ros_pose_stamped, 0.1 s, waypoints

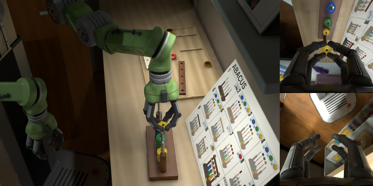R 168 -186 42, 0 0 -100, 46 89 0, 30, tips 18 -23 146, 18 23 147, -18 23 147, -18 -23 147. L 540 -121 194, 8 -17 -98, 89 45 0, 4, tips 19 11 145, 18 -9 144, -18 -8 144, -18 10 145. Base. Camera 721 -854 982, -24 71 -66, 96 29 -4
right_pose: {position: {x: 0.1681, y: -0.1859, z: 0.0423}, orientation: {x: 0.235, y: 0.972, z: 0.000, w: 0.000}}
right_gripper: {position: 0.0296}
right_thumb: {thumb_x: 0.0184, thumb_y: -0.0229, thumb_z: 0.1464}
right_index: {index_x: 0.0184, index_y: 0.0227, index_z: 0.1467}
right_middle: {middle_x: -0.0184, middle_y: 0.0227, middle_z: 0.1467}
right_ring: {ring_x: -0.0184, ring_y: -0.0228, ring_z: 0.1467}
left_pose: {position: {x: 0.5402, y: -0.1213, z: 0.1936}, orientation: {x: 0.521, y: 0.848, z: -0.049, w: 0.080}}
left_gripper: {position: 0.0039}
left_thumb: {thumb_x: 0.0190, thumb_y: 0.0112, thumb_z: 0.1446}
left_index: {index_x: 0.0184, index_y: -0.0086, index_z: 0.1438}
left_middle: {middle_x: -0.0184, middle_y: -0.0077, middle_z: 0.1443}
left_ring: {ring_x: -0.0184, ring_y: 0.0096, ring_z: 0.1451}
base: {forward: 0.0000, left: 0.0000, turn_left: 0.000}

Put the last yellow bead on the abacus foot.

right_pose: {position: {x: 0.1679, y: -0.1855, z: 0.0425}, orientation: {x: 0.232, y: 0.973, z: 0.000, w: 0.001}}
right_gripper: {position: 0.0301}
right_thumb: {thumb_x: 0.0184, thumb_y: -0.0234, thumb_z: 0.1467}
right_index: {index_x: 0.0184, index_y: 0.0234, index_z: 0.1469}
right_middle: {middle_x: -0.0184, middle_y: 0.0234, middle_z: 0.1469}
right_ring: {ring_x: -0.0184, ring_y: -0.0234, ring_z: 0.1469}
left_pose: {position: {x: 0.5404, y: -0.1213, z: 0.1936}, orientation: {x: 0.522, y: 0.848, z: -0.046, w: 0.079}}
left_gripper: {position: 0.0000}
left_thumb: {thumb_x: 0.0189, thumb_y: 0.0087, thumb_z: 0.1434}
left_index: {index_x: 0.0184, index_y: -0.0042, index_z: 0.1424}
left_middle: {middle_x: -0.0184, middle_y: -0.0037, middle_z: 0.1422}
left_ring: {ring_x: -0.0184, ring_y: 0.0035, ring_z: 0.1421}
base: {forward: 0.0003, left: 0.0004, turn_left: 0.000}
